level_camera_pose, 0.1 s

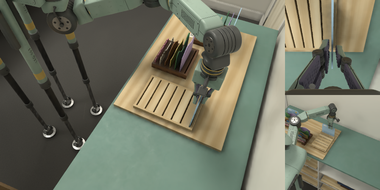R 194 635 428, 0 100 0, 90 0 -44, 13. Base. Camera 794, 0 82 57, 100 0 0
R549659357500600500590500456013 B500500500

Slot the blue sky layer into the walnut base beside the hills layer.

R548659357500600500590500456013
